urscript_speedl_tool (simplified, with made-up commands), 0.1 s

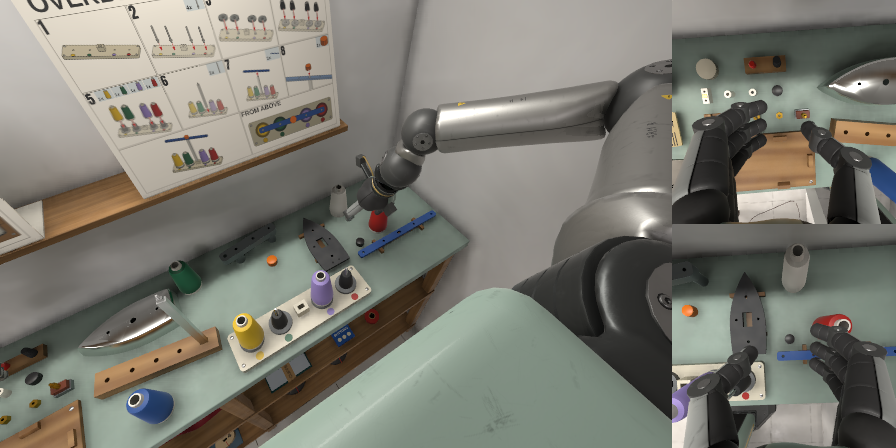R 69 584 515, -22 91 34, 83 -1 56, 61, tips 0 -40 145, 23 38 146, 0 38 147, -23 38 147. L -643 602 114, -12 95 27, 91 0 41, 39, tips 0 29 145, 23 -28 146, 0 -28 146, -23 -28 147. Base. Camera 753, 0 78 63, 100 0 0

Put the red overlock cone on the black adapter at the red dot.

right: speedl(in_tool([0.071, 0.220, 0.074, -0.23, -0.01, 0.59]), a=5)
right: rq_move(133)
right: set_thumb([0.000, 0.000, 0.000])
right: set_index([0.000, 0.000, 0.000])
right: set_middle([0.000, 0.000, 0.000])
right: set_ring([0.000, 0.000, 0.000])
left: speedl(in_tool([0.000, 0.000, 0.000, 0.00, 0.00, 0.00]), a=5)
left: rq_move(174)
left: set_thumb([0.000, 0.000, 0.000])
left: set_index([0.000, 0.000, 0.000])
left: set_middle([0.000, 0.000, 0.000])
left: set_ring([0.000, 0.000, 0.000])
set_base([0.000, 0.000, 0.00])
